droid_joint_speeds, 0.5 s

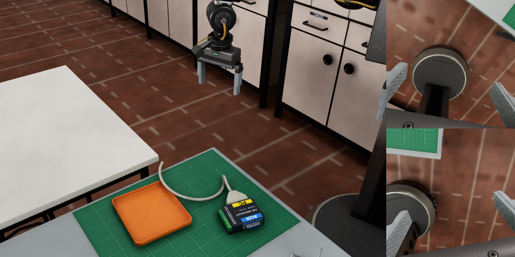R joints -32 113 18 119 -67 9 131, 377 -509 190, 0 0 -100, 0 -100 0, 110. L joints 138 -7 -132 105 -32 36 -158, 457 3 295, 0 0 -100, 0 -100 0, 110. Torso joints 709. Base. Camera 1264 31 752, -67 -48 -57, -58 82 -1

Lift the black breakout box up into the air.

[0.01, -0.01, 0.00, 0.00, -0.01, 0.00, -0.01, 0.00, 0.00, 0.00, 0.00, 0.00, 0.00, 0.00, 0.00, 0.00, 0.000, 0.138, -0.008, -0.237]
